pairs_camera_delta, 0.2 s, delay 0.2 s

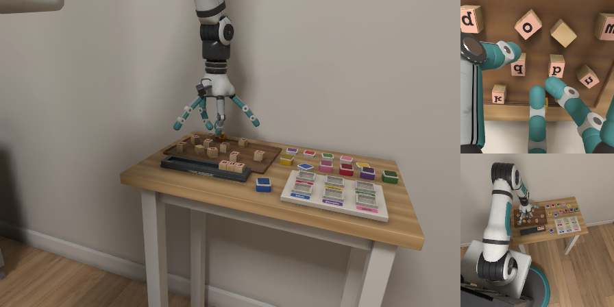R -44 -78 892, -4 93 36, -29 -36 89, 32, tips 0 -39 146, 112 -36 129, 9 13 147, -10 13 147, -112 -36 129. Base. Camera 328, 4 -93 -36

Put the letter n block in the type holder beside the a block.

position x=-19 y=-26 z=+75 rotation rx=+0.4 ry=-16.6 rz=-6.3 grip=+1 thumb thumb_x=+0 thumb_y=+0 thumb_z=+0 index index_x=+0 index_y=+0 index_z=+1 middle middle_x=+0 middle_y=+0 middle_z=+0 ring ring_x=+0 ring_y=+0 ring_z=+0 little little_x=+0 little_y=+0 little_z=+1 | base forward=+0 left=+0 turn_left=+0.0
